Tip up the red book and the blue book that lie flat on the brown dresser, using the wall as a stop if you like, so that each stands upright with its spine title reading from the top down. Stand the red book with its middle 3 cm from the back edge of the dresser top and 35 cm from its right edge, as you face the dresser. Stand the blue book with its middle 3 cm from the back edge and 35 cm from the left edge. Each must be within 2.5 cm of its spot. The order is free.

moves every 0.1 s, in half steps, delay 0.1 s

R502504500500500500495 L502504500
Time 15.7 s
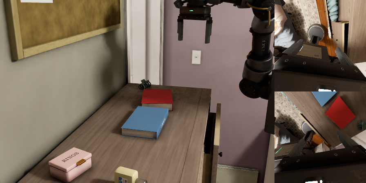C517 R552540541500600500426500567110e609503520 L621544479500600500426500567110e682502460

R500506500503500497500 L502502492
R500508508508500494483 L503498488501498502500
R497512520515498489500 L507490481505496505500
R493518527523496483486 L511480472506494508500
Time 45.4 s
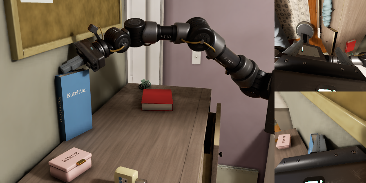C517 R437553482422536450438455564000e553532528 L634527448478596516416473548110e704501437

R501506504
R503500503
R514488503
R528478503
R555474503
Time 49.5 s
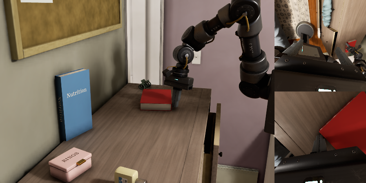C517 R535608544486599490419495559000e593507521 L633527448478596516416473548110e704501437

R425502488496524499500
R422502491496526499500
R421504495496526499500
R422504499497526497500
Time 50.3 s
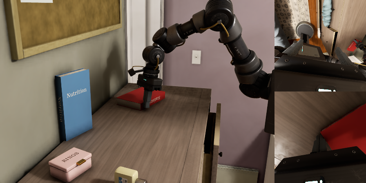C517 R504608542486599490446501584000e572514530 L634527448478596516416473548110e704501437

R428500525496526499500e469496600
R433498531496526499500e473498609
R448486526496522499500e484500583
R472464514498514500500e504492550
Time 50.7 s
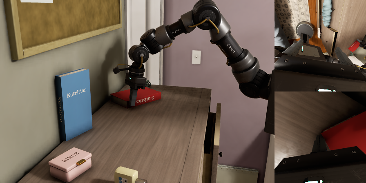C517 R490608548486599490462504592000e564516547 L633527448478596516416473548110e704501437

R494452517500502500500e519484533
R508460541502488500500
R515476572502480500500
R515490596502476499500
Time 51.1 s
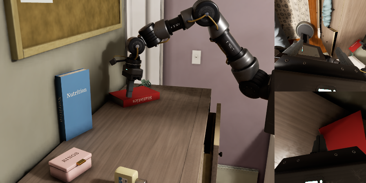C517 R489599556487599490459504591000e565514558 L634527448478596516416473547110e705501437

R514498609504474499500
R514500612504472499500
R515502607504472499500
R515504605505474497500
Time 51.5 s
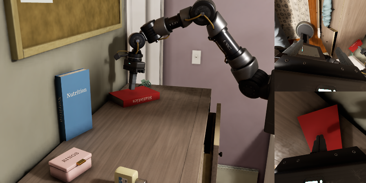C517 R491598579490599490442503582000e565514567 L633527449478596516416473548110e704501437

R515506605505474497500
R515508607503474497500
R515510598502476499500
R512510585502480499500
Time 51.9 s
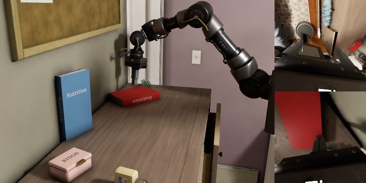C517 R494599598493599490430502571000e563517576 L634527448478596516416473547110e705501437

R508506558502486499500
R504502526502492500500
R503500503502498500500
hold
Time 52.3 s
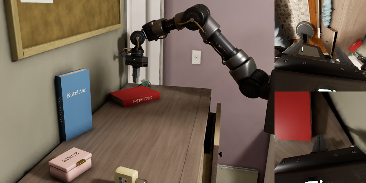C517 R495600608494599490424502564000e562520583 L633527449478596516416473548110e704501437

hold
R489502493500496502500
R478502488497490505500
R469502484494484507500
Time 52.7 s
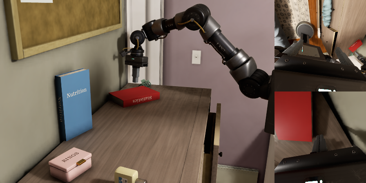C517 R494600607494599490422501563000e562521582 L634527448478596516416473548110e704501437

R464502479492482508500
R468502480494482507500
R473502483496486507500
R486502490497492503500
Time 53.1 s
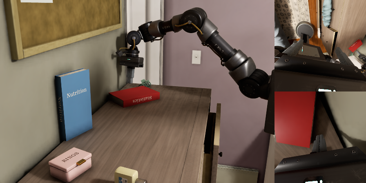C517 R487600603490598485415500553000e560524585 L633527448478596516416473548110e705501437

hold
hold
hold
R503518495
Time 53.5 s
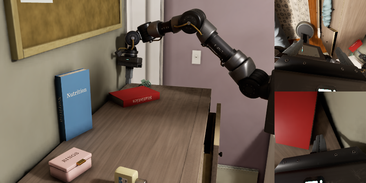C517 R486600603490598484414500551000e559525586 L633527448478596516416473548110e705501437

R507536489
R511546482
R516542477
R531524466502502499500
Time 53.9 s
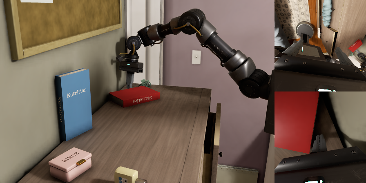C517 R487606600490598484414500551000e558525584 L633527448478596516416473548110e705501437

R547510458505506497500
R558500450508510494500
R563498445508514492500
R562498441506520491500
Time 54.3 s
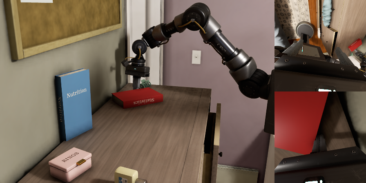C517 R498608590492599489418500557000e562517569 L634527449478596516416473548110e704501437

R557500438504524493500
R550502438501528494500
R546502437499532496500
R542498436497536497500
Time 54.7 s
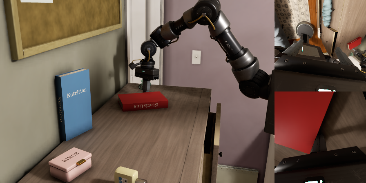C517 R508608579494600492428501570000e567512559 L633527448478596516416473548110e704501437

R537492441495534497500
R526472463497522497500
R517454482498510501500
R526454471498494510500e555470477
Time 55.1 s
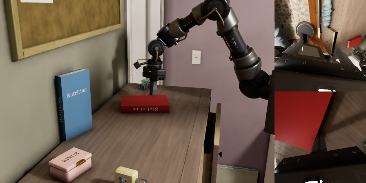C517 R515604570494599492444504583000e575507553 L634527448478596516416473548110e704501437

R543468449496482516500e563474443
R557482428495474521500e563484411
R563490412494470525500e562496392
R564498409494470525500e560504391
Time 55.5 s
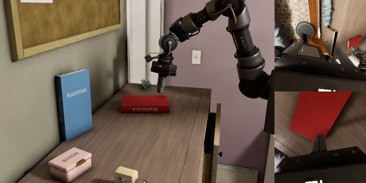C517 R524598559483598487433499575000e587503543 L633527449478596516416473548110e704501437

R561504410494472525500e567504413
R553508427495476521500
R542508445496480517500
R526504471496488509500
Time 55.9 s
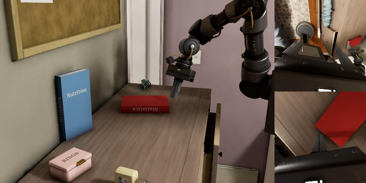C517 R536598542470593479422488561000e599504524 L634527448478596516416473547110e704501437

R509502490
hold
hold
hold
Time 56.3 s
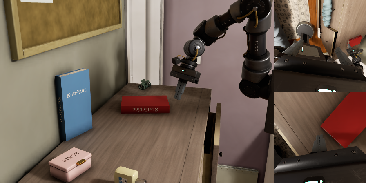C517 R538598539468592477420487559000e603503522 L634527448478596516416473548110e704501437

hold
R500520502500498500500
R495538503502496500500
R487550503
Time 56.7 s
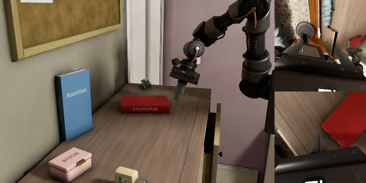C517 R538601540468592476419487558000e601504523 L634527448478596516416473548110e704501437

R477550501
R465536491500502500500e463514499
R453516480499508504500
R445502464499516506500
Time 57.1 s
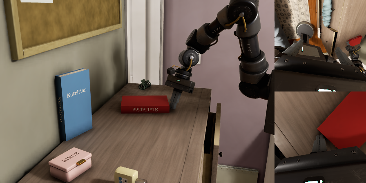C517 R532609539469592477420487558000e591507522 L633527448478596516416473548110e705501437

R443500455498520508500
R447500456496516507500
R455502466497510505500
R471504483500506502500
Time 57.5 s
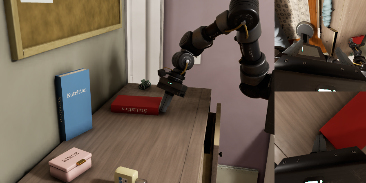C517 R521609530462590480428485567000e589512514 L634527448478596516416473548110e705501437

hold
R500502502
hold
hold
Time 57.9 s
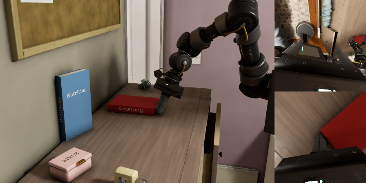C517 R518609529461590480429484569000e588514512 L633527448478596516416473548110e704502437

R486502507
R467502517498502500500
R449502523498504500500e465498533
R440504524
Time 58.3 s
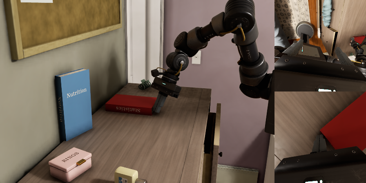C517 R514609531461590480429485569000e585515513 L634527448478596516416473548110e705502437

R443504521500504502500
R453502515
R469500509
R483500504500500500500
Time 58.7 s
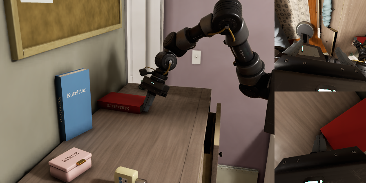C517 R504609534461590480431485571000e577516518 L633527449478596516416473548110e704501437

R491502504
hold
hold
R493502504
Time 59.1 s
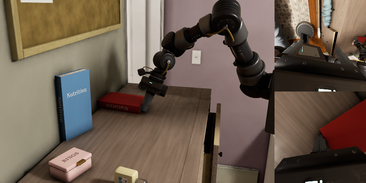C517 R503609534462590480430486570000e575517520 L634527448478596516416473548110e705501437

hold
R493498504
R491492504
R492474508499502504500
R494450515499502506500
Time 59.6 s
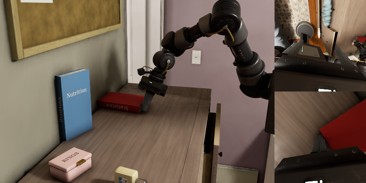C517 R503608535462590480430486570000e575516520 L634527448478596516416473548110e704501437

R491432518498500508500
R484424517498500508500
R473426510498502508500
R462428503498502508500
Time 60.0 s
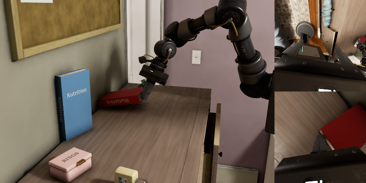C517 R503595537459589479430485570000e581511524 L634527448478596516416472548110e704501437

R453432499496504509500
R445434499491510510500e509482537
R437440503485516511500
R430444508480520514500
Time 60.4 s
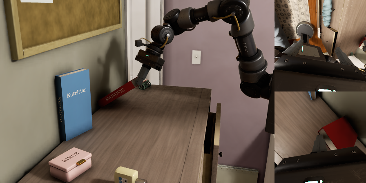C517 R497580536454586477434484573000e584507529 L635527448478596516416472548110e704501437

R425450512478522515500
R422460514476522515500e485494560
R419468519476520515500e486492581
R419476529477518519500e484494583
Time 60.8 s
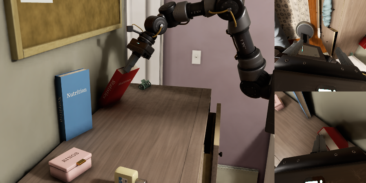C517 R484567538443577472446491584000e582505539 L634527448478596516416472548110e704501437

R421482538478518523500e481500569
R429490546478518523500
R444498544483514520500
R459504533488510516500
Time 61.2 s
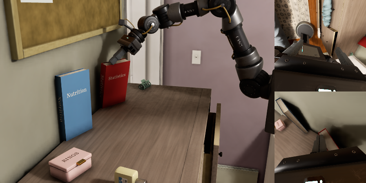C517 R469560545429563469458497590000e579505553 L634527449478596516416473548110e704501437

R475506517494506509500
hold
hold
R498506500
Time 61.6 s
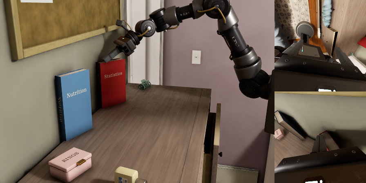C517 R464560550423555469462500593000e576507557 L634527448478596516416473548110e704501437

hold
R500506500
R502498499
R507490498e514492510
R521480499
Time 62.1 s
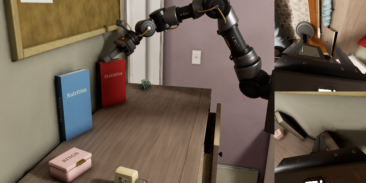C517 R464560549423556469462500593000e576506557 L634527448478596516416473548110e704501437

R541476500
R567480502
R586486503500500500521
R586494503e567474477
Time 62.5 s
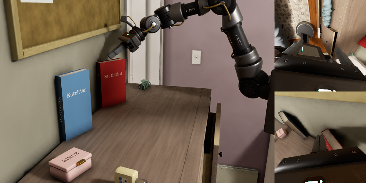C517 R471556550423556469462500593000e584502557 L633527448478596516416473548110e704501437

R576498502500500500540e553482460
R563502503500500498540e540490454
R555504501500498498540e535494459
R553504501500498500540e532496463
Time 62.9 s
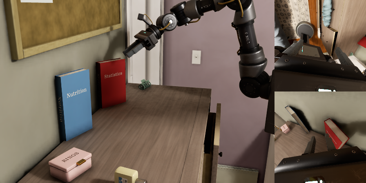C517 R487554551423556469463500593040e596498551 L634527448478596516416473548110e704501437

R553504503500500500540e529496464
R547502503500500500540e524498471
R533502502500500500527e517498480
R516502500e509500490
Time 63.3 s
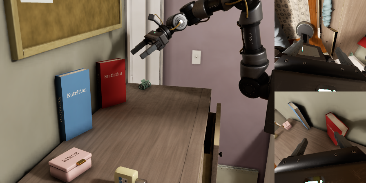C517 R497554551423555469462500593097e602498543 L634527448478596516416473548110e704501437

hold
hold
hold
hold
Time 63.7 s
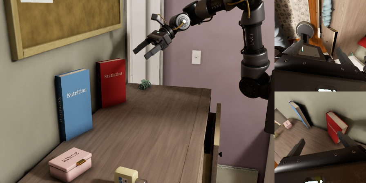C517 R499554551423555469462500593110e603498542 L633527448478596516416473548110e704501437

hold
hold
hold
hold
